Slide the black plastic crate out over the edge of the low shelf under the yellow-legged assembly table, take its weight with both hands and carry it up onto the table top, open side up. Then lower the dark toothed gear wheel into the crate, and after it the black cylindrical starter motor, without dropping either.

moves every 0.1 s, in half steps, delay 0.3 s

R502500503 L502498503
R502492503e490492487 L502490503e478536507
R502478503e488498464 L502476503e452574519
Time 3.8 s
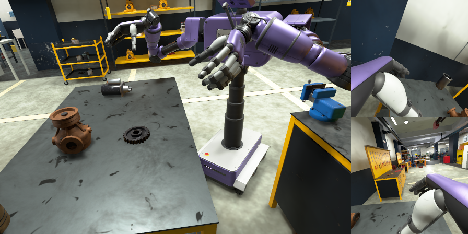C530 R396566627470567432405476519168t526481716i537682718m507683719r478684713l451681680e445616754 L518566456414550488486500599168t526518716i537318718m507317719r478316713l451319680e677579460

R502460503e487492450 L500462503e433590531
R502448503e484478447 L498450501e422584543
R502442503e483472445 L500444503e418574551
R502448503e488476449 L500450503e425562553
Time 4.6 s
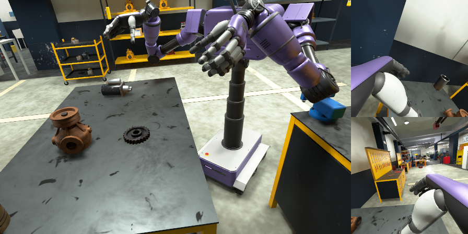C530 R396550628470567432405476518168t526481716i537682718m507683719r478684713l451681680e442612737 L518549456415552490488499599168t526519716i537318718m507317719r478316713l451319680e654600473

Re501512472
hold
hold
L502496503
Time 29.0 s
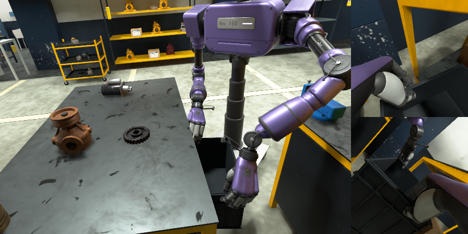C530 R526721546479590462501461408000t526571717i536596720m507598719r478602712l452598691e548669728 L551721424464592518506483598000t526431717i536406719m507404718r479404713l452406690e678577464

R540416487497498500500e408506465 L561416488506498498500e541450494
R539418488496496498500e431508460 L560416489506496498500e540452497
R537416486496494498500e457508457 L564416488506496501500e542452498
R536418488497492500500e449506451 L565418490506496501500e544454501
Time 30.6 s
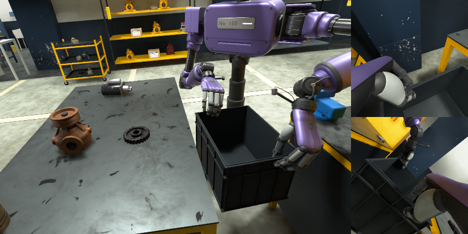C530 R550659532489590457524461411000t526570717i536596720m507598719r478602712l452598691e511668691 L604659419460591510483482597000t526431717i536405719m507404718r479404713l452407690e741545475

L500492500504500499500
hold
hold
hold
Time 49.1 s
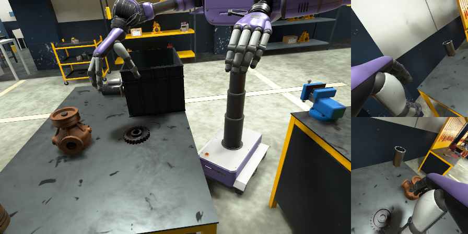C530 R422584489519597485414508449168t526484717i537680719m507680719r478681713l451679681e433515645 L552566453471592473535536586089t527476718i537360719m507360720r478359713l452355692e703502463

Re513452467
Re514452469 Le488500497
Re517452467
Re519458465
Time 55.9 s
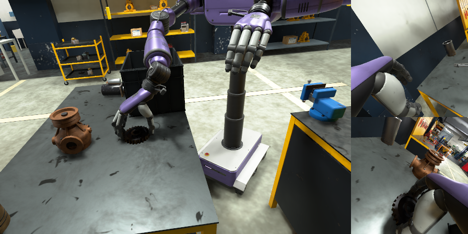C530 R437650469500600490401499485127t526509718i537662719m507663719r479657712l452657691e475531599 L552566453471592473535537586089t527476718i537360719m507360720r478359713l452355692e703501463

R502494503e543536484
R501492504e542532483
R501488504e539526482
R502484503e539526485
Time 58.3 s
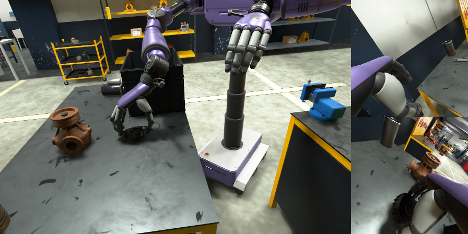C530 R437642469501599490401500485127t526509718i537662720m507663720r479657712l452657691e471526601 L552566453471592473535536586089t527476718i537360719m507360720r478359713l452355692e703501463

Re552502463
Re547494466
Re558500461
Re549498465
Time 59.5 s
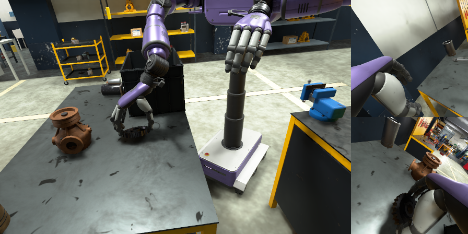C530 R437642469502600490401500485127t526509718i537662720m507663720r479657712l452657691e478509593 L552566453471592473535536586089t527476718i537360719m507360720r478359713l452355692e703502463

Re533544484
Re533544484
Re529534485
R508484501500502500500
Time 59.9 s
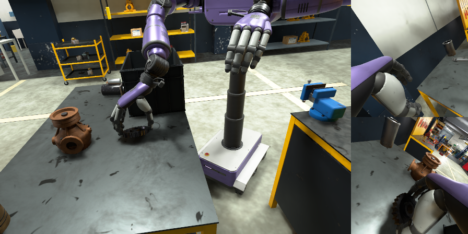C530 R437642469501600490401500485127t526509718i537662720m507663720r479657712l452657691e478509593 L552566453471592473535536586089t527476718i537360719m507360720r478359713l452355692e703502463

R516486495
R521488491500504503500e545568483
R520492490500506503500e555588480
R520494493498506501500e555576480
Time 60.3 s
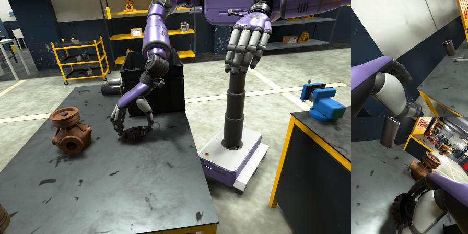C530 R438642468502600491401501486127t526509718i537662720m507663720r479657712l452657691e480510592 L552566453471592473535536586089t527476718i537360719m507360720r478359713l452355692e703502463

R516498495
R518500497496502501500
R517500499496504501500
R514502502e551570488
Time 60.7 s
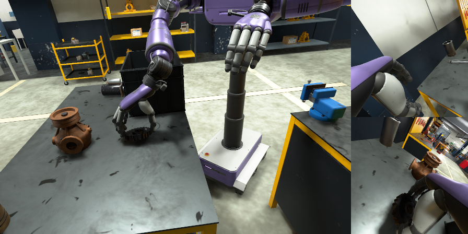C530 R441644465501600492401500489127t525509718i538662720m507663719r479657712l452657691e485517590 L552566453471592473535536586089t527476718i537360719m507360720r478359713l452355692e703502463

R512502506
R508516514t501521497i499489499m500490499r500495500l499499500
R504520512499502498500t500520497
R504522512e557576489
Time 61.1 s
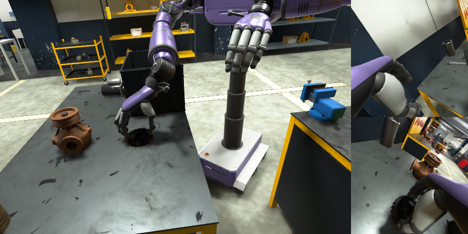C530 R443644463500600491400499491095t528529718i537641720m507660720r478657712l452657691e488521589 L553565453471592473535537586089t527476718i537360719m507360720r478359713l452355692e703502463

R520536513502498496500t502520497i500499500m500490499r500500501e563584490
R518536514t501503502i500510502m500499501r500508501l499512496
Rt501482503i500522502m500511501r500517500l500514495
R519536515t501471501i500531501m500517500r500522499l499522491
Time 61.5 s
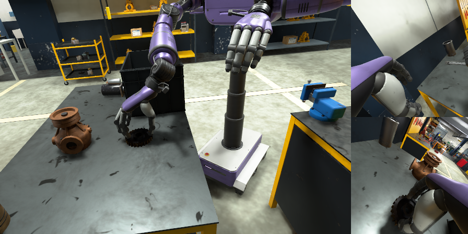C530 R442644462499600490400499492095t526527718i536638719m507658719r479653713l453650693e489525589 L553566453471592473535536586089t527476718i537360719m507360720r478359713l452355692e703502463

Rt501461497i501536497m500517499
Rt500460495i501518498l498515494
Rt499460492i500507499l498509496
Rt499491498
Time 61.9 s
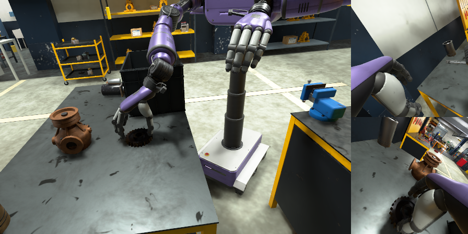C530 R440645463503600490400502492148t527500720i537674719m507674719r478676712l453668686e488525589 L552566453471592473535536586089t527476718i537360719m507360720r478359713l452355692e703502463

Rt500505501i500499500
Rt500511503
hold
hold
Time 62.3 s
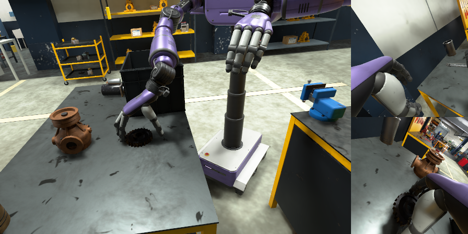C530 R443649463501600491400500491168t526482716i537676719m507676719r478676712l451676683e490527589 L552566453471592473535536586089t527476718i537360719m507360720r478359713l452355692e704502463

hold
R516496511500498500500
Rt500498499i500498500m500497500r500498500l500499501
R512498509t499500500m500498500l500498501
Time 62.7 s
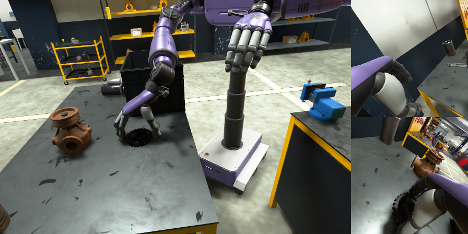C530 R443649463501600491400500492161t527489718i537676719m507676719r478676712l451676683e489527589 L552566453471592473535536586089t527476718i537360719m507360720r478359713l452355692e703502463

R516500508t500508502i500495501m500496501
R519502508t500503500i500499500m500499500
R515498509t500507502i500496501m500497501r500494500l500495502e560554486
R515498509t500510501i500494501m500495500
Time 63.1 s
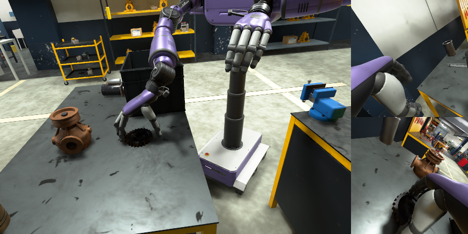C530 R443650463501600491400500491155t526492719i537673720m507674719r479675712l451674684e490528589 L552566453471592473535536586089t527476718i537360719m507360720r478359713l452355692e703502463

Rt500498499i500499500m500499500r500501500l500501500
Rm500499500l500502499
Rt500493498m500499501r500497500l501490504
Rt500502499m500499500l500502499
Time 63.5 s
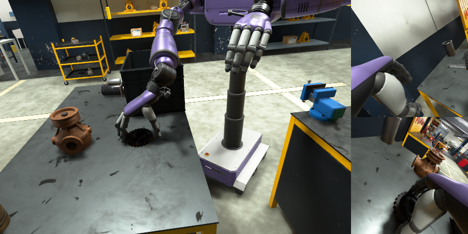C530 R443650463500600491400499491150t526496719i537673719m507673719r478672712l451672685e490530590 L552566453471592473535536586089t527476718i537360719m507360720r478359713l452355692e703502463

Rt500505500r500494500l500503499
Rt500505500r500494500l500499501
Rt500506500r500494500l500501500
Rr500494500l500497501
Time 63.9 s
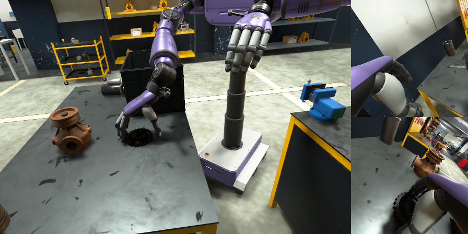C530 R443650463500600491400499492150t526496718i537673719m507672719r479667712l451672684e490530590 L552566453471592473535536586089t527476718i537360719m507360720r478359713l452355692e703502463

Rt500505500r499494500l500496502
Rt500505500r500499501l500494502
Rt500505500l500495502
Rt500505500l500498501
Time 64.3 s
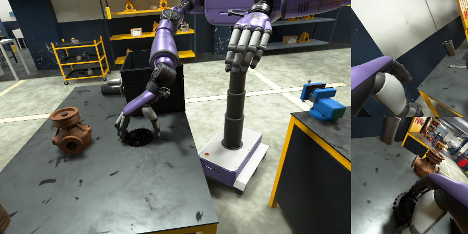C530 R443650463500600491400499492145t526502718i537673719m507672719r478661712l452665688e490530590 L552566453471592473535536586089t527476718i537360719m507360720r478359713l452355692e703502463

Rt500505500l500492502
Rt500505500r500501500l500495502
Rt500504500l500495501
Rt500504500l499500499
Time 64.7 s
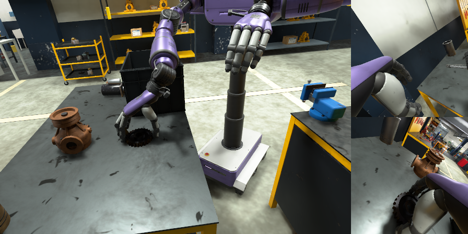C530 R443650463500600491400499492139t526508718i537673719m507672719r478662713l452659690e490530590 L552566453471592473535536586089t527476718i537360719m507360720r478359713l452355692e703502463

Rt500504500l499500499
Rt500504500r500501500l499503498
Rt500503500l499506498
Rt500503500
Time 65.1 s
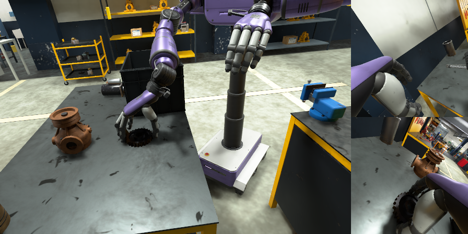C530 R443650463500600491400499492134t527513718i537673719m507673719r478662713l453647694e490530590 L552566453471592473535536586089t527476718i537360719m507360720r478359713l452355692e703502463

Rt500507500i500495501m500496501r500504500l498522493
Rt501521499i500488502m500492501
Rt502534497i500481503m500488501l498518494
Rt502535497i499481503m500488501r500496500
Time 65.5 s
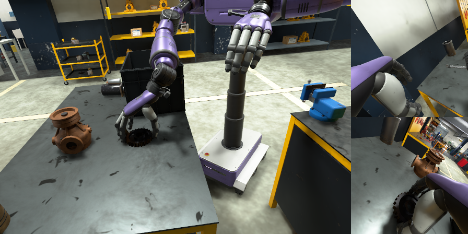C530 R443650463500600491400499492131t526515718i537672719m507673719r478664713l453651693e490530590 L552566453471592473535536586089t527476718i537360719m507360720r478359713l452355692e703502463

Rt502535496i499480502m500487500r500496500l500501500
Rt502535496r500496500
Rr500499500
hold
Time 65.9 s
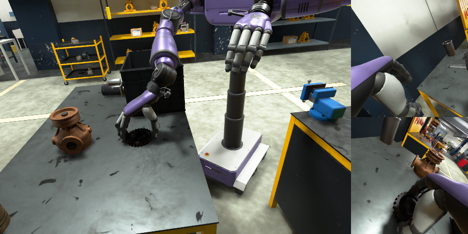C530 R443650463500600491400499492127t527518718i537670720m507672719r478663713l451668687e490530590 L553566453471592473535537586089t527476718i537360719m507360720r478359713l452355692e703502463

R515492509m500487501r500501500e554542489 L500492503e487536500
R516476508e554542494 L498470501e488570504
R515456506i500478503m501486501r500499500e555530496 L500450500498500501500e487580510
R509434505497500500500e546512495 L504442502e484580515
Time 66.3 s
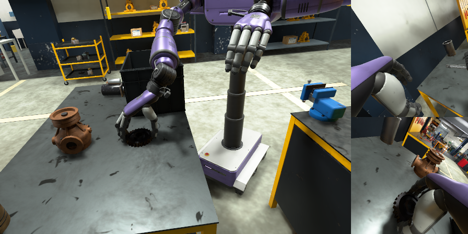C530 R444650463501600491400500491127t526518718i536671719m507672719r478664713l452665688e490531590 L552564453471592473536536586089t527476718i537360719m507360720r478359713l452355692e703504463

R506430508e544500491 L507460510498500501500e482568516
R491434517497502502500e535488490 L505478509e481548515
R489442516498502501500r500501500e545482486 L502476506498498501500e479542516
R493446510t502538494i499477500m500490499r500496500l499500500e555480480 L502468503e477542520
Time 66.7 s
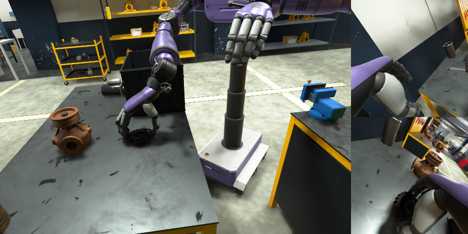C530 R446641462501600491400500491127t527518718i537671720m508672720r478663713l452665688e489533594 L552555453471592474536535586089t527476718i537360719m507360720r478359713l452355692e703518466

R535470490498492494500t501520496i500485498m500486499l500492503e584482465 L499464506e474548525
R543474487t500514497i500486497m500485499l500487503e594478461 L500468503e469560532
R507496510500500503500t497485505i501509498m499497500r500496500l500495502e553478464 L507510500500500500500e495484496
Rt497482506i500506499m499495500r500496500l499498500e521492474 L506524501e501468479
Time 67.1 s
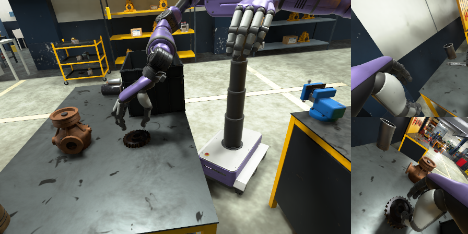C530 R442631463502600490400501491063t529558712i536643721m508653719r478660713l452662689e489531596 L552548453471592474536535586089t527476718i537360719m507360720r478359713l452355692e701525470

R483508518i500497500m500496500r500496500
Rt500495501i500494500m500495500r500496500
Rt500499500i500495500m500495500r500495500l499504498
Ri500495500m500496500l499506498
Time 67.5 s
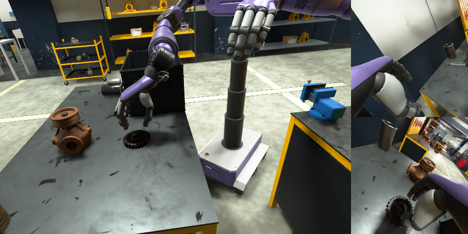C530 R440633465499600491400498494071t526546717i537643719m507643719r478655713l453649693e487532597 L552551453471592474536535586089t527476718i537360719m507360720r478359713l452355692e702524469

R531488491497496500500t500499500i500495500m500496500r500495500
R519492495i500495500m500496500r500495500l498511497
Ri500496500m500496500r500495500
Ri500496500m500496500r500495500
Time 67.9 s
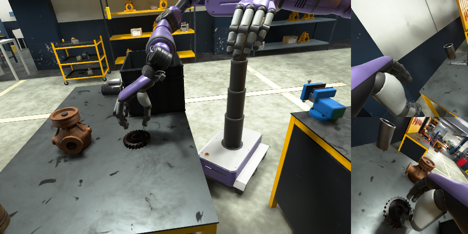C530 R441631464500600491400500493065t526545717i536635719m507638719r478650713l454646694e487531597 L553550453471592474536535586089t527476718i537360719m507360720r478359713l452355692e702524469

Ri500496500m500496500r500495500
Ri500496500m500496500r500495500
Ri500496500m500496500r500495500
Rt500495500i500496500m500496500r500495500
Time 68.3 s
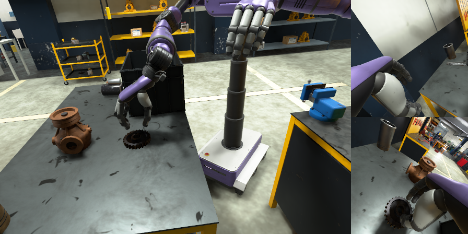C530 R441631464501600490400500492061t526544717i536630719m507633719r478643713l452655692e486531597 L553550453471592474536535586089t527476718i537360719m507360720r478359713l452355692e702524469

Ri500496500m500496500r500495500
Ri500496500m500496500r500495500
Rt500497500i500496500m500496500r500495500
Rt500497500i500496500m500496500r500495500
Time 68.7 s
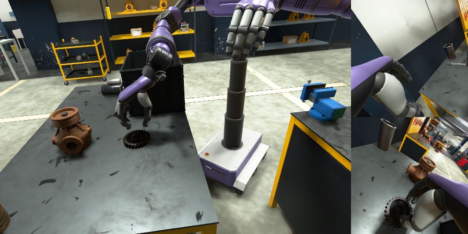C530 R441632464501600490400500492059t526540717i536625719m507627719r478637713l452655692e486531597 L553550453471592474536535586089t527476718i537360719m507360720r478359713l452355692e702524469

Ri500496500m500496500r500494500
Rt501498500i500496500m500496500r500494500
Rt501498500i500496500m500496500r500494500
Ri500496500m500496500r500494500
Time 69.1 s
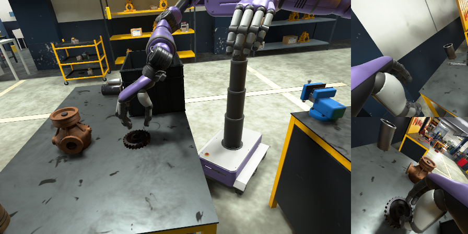C530 R441632464501600490400500492057t526537717i536619719m507622719r478630713l452655692e486531597 L553550453471592474536535586089t527476718i537360719m507360720r478359713l452355692e702524469

Ri500496500m500496500r500494500
Rt500499500i500496500m500496500r500494500
Ri500496500m500496500r500494500
Ri500496500m500496500r500494500
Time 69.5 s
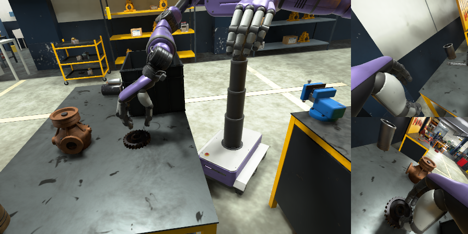C530 R441632464501600490400500492054t526535717i536614719m507617719r479623713l452655692e486531597 L553550453471592474536535586089t527476718i537360719m507360720r478359713l452355692e702524469

Ri500496500m500496500r500494500
Ri500496500m500496500r500494500
Ri500496500m500496500r500494500
Ri500496500m500496500r499494500
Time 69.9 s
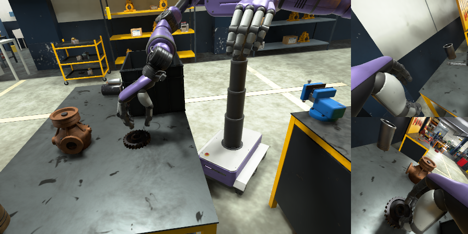C530 R441632464501600490400500492050t526534717i536609719m507612719r479615713l452655692e486531597 L553550453471592474536535586089t527476718i537360719m507360720r478359713l452355692e702524469

Ri500496500m500496500r499494500
Ri500496500m500496500r500494500
Ri501496500m500496500r500494500
Ri501496500m500496500r500494500
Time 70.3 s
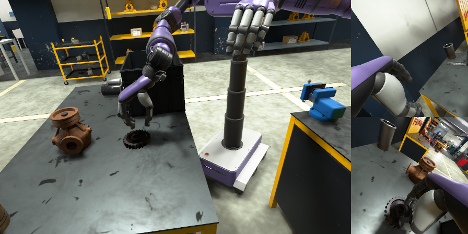C530 R441632464501600490400500492044t526534717i536604719m507606719r478607713l452655692e486531597 L553550453471592474536535586089t527476718i537360719m507360720r478359713l452355692e702524469

Ri500496500m500496500r500494499
Ri500495500m500496500r500494499
Ri500495500m500496500r500494500
Ri500495500m500496500
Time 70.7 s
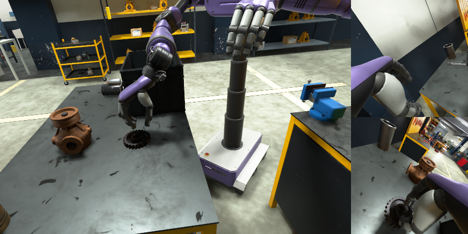C530 R441632464501600490400500492039t526534717i537599719m507601719r478599713l451655692e486531597 L553550453471592474536535586089t527476718i537360719m507360720r478359713l452355692e702524469

Ri500495500m500496500r500495500
Rm500496500
Rm500496500
Rm500496500
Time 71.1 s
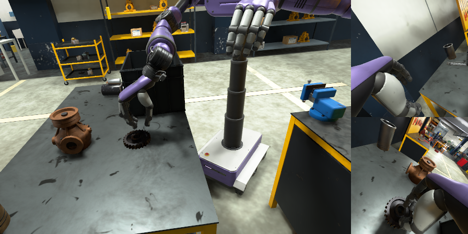C530 R441632464501600490400500492034t526534717i537593720m507596719r478593713l451654692e486531597 L553550453471592474536535586089t527476718i537360719m507360720r478359713l452355692e702524469

Rt500515499i499494498m500499499l501502499
Rt502529495i499488495m500496497
Rt500508500i500501500m500499500l501498499
Rt499501502m500499502l500500499
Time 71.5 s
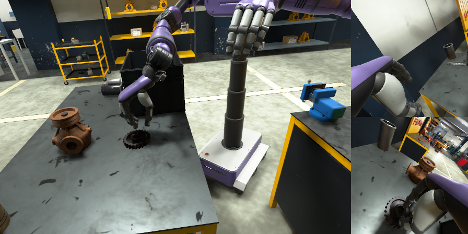C530 R441632464501600490400500492022t527542717i536588718m507592718r479591713l451653692e486531597 L553550453471592474536535586089t527476718i537360719m507360720r478359713l452355692e702524469

Rt499496503l500502498
Rt500503501l500505498
Rt500507500l500506497
Rt500507500l500508498
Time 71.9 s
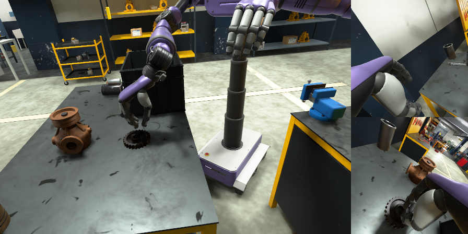C530 R441632464501600490400500492015t526549718i537590719m507591719r479591713l452647694e486531597 L553550453471592474536535586089t527476718i537360719m507360720r478359713l452355692e702524469

Rt500506500l500510497
Rt500506500
Rt499505500l500505498
Rt499505500
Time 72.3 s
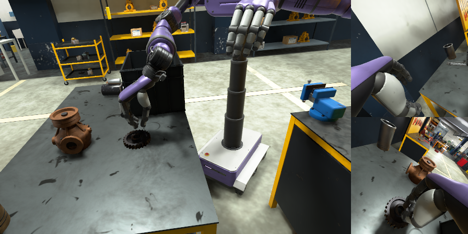C530 R441632464501600490400500492007t527558718i537591719m507591720r478592713l451652692e486531597 L553550453471592474536535586089t527476718i537360719m507360720r478359713l452355692e702524469

Rt500501500i500511501m500511500r501509500l498470502
Rt500491500i500517501m500516500r500518500l502466499
Rt500482500i500524501m500523500r499524501l503478497
Rt500475500i500524501m500525500r499525500l503504497
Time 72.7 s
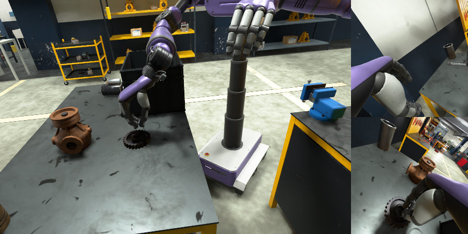C530 R441632464501600490400500492004t526563718i537593719m507593719r479593713l450646694e486531597 L553550453471592474536535586089t527476718i537360719m507360720r478359713l452355692e702524469

Rt500475500i500524500m500526500r500527500l500518500
Rt500473500i500527499m500528500l500521500
Rt500475500i500522500r500522501l499528499
Rt500475500i500527500m500521501r500522501l499527496
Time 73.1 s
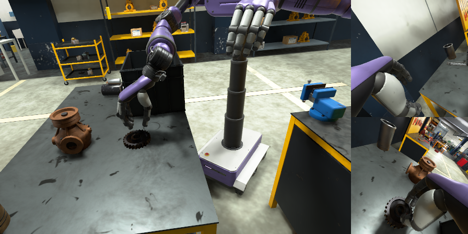C530 R441632464501600490400500492061t526537718i537624720m507625719r478625713l453630692e486531597 L553550453471592474536535586089t527476718i537360719m507360720r478359713l452355692e702524469

Rt500475500i500529500m500522501r500523501l499524493
Rt501475500i500530499m500525501r500530500l500519492
Rt501482500i500523498m500525500r500530499l500516492
R516492501t501491499m500520498l500510494e555478460
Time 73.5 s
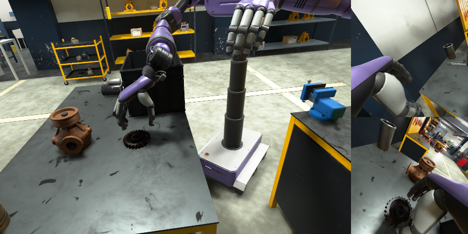C530 R441632464501600490400500492135t526500718i537665720m507659721r478658714l451667687e486531597 L553550453471592474536535586089t527476718i537360719m507360720r478359713l452355692e702524469

Rt500493498e551472458
Ri500501500e550470459
R514488502l500498502e550472459
R520488500e554474459
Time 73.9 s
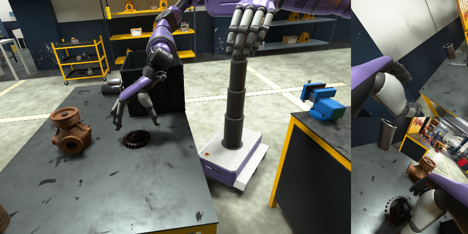C530 R441632464500600490400499493168t527484717i537682718m507682719r478684713l451680680e486529597 L553550453471592474536535586089t527476718i537360719m507360720r478359713l452355692e702524469

R527488499500496497500l500498501e560478457
R529488498l500502499e564484458
R529492498e567490459
R530494500e567494459
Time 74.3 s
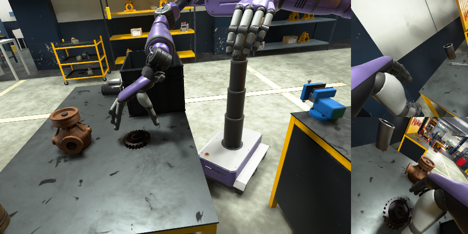C530 R439632465500599490400499494168t527482716i537680719m507683719r478684713l451678681e484523595 L553550453471592474536535586089t527476718i537360719m507360720r478359713l452355692e702524469

Re566498462
Re568502463
R525494503e568508463
Re569514465
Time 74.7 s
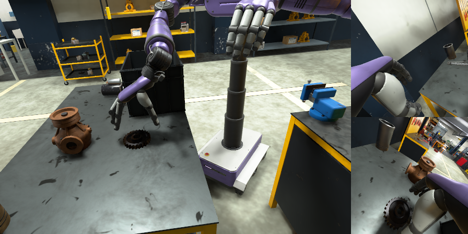C530 R440632464500599489400500494168t527482716i537680719m507683719r478684713l451681680e484517593 L553550453471592474536535586089t527476718i537360719m507360720r478359713l452355692e702524469

Re568518468
R526498508e568522468
Re570526469
Re569530472
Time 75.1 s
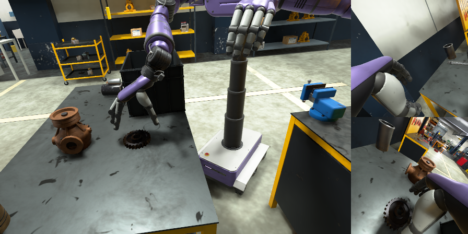C530 R439631464501599489400500493168t527482716i537680719m507683719r478684713l451681680e485511591 L553550453471592474536535586089t527476718i537360719m507360720r478359713l452355692e702524469

R522500509503498500500e569536472
Re568540473
Re566542477
hold
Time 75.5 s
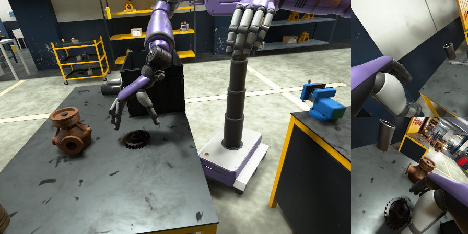C530 R439631464501599489400500494168t527482716i537680719m507683719r478684713l451681680e488505589 L553550453471592474536535586089t527476718i537360719m507360720r478359713l452355692e702523469

Re561556481
hold
hold
hold
